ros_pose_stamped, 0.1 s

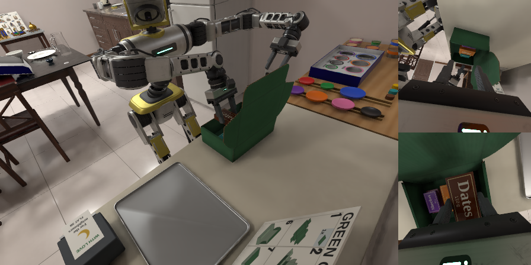R 422 34 139, 34 -1 -94, -2 -100 0, 58. L 403 339 218, 0 -71 -71, 100 -1 0, 50. Base. Camera 864 -435 604, -62 45 -64, 65 75 -10
right_pose: {position: {x: 0.4220, y: 0.0340, z: 0.1386}, orientation: {x: 0.984, y: -0.009, z: 0.175, w: 0.004}}
right_gripper: {position: 0.0575}
left_pose: {position: {x: 0.4034, y: 0.3385, z: 0.2180}, orientation: {x: 0.655, y: 0.651, z: -0.272, w: 0.271}}
left_gripper: {position: 0.0501}
base: {forward: 0.0000, left: 0.0000, turn_left: 0.000}

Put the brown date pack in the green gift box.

right_pose: {position: {x: 0.4226, y: 0.0779, z: 0.1244}, orientation: {x: 0.984, y: -0.008, z: 0.177, w: 0.001}}
right_gripper: {position: 0.0525}
left_pose: {position: {x: 0.4033, y: 0.3385, z: 0.2180}, orientation: {x: 0.655, y: 0.650, z: -0.272, w: 0.271}}
base: {forward: 0.0000, left: -0.0001, turn_left: 0.000}
